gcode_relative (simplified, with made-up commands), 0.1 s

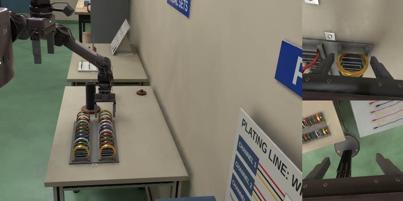R 348 -141 548, 0 0 -100, 0 -100 0, 110. L 424 499 38, 8 -40 -91, 98 21 0, 86. Base. Camera 736 -1193 858, -4 92 -39, 100 6 5

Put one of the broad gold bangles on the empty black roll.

G4 P0
